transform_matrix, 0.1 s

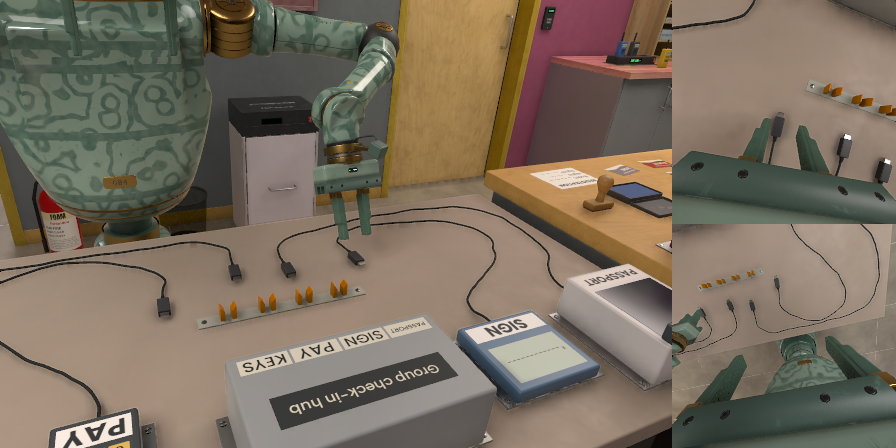R 364 47 365, 0 0 -100, 3 -100 0, 110. L 425 385 63, 42 4 -91, 13 -99 1, 36. Base. Camera 1121 55 464, -82 35 -45, 36 93 5
right matrix: 0.999 0.035 -0.002 0.364 0.035 -0.999 0.000 0.047 -0.002 0.000 -1.000 0.365; gripper: 0.110
left matrix: 0.899 0.131 0.419 0.425 0.125 -0.991 0.043 0.385 0.421 0.014 -0.907 0.063; gripper: 0.036
base: 0.000 0.000 0.000

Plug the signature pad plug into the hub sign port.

right matrix: 0.999 0.035 -0.001 0.364 0.035 -0.999 0.000 0.047 -0.001 0.000 -1.000 0.365
left matrix: 0.899 0.131 0.419 0.425 0.125 -0.991 0.043 0.385 0.421 0.013 -0.907 0.059
